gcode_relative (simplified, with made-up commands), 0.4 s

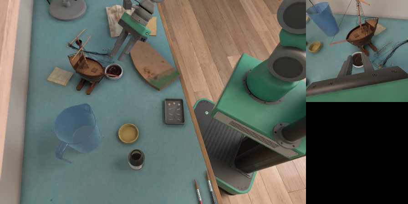R 590 184 90, 18 72 -67, 97 -24 0, 29. Camera 241 578 726, 19 -41 -89, -86 -51 5

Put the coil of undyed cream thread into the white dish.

G91 G1 X-11.5 Y-20.8 Z33.7 A0.0 B0.1 C-7.7 S65.2
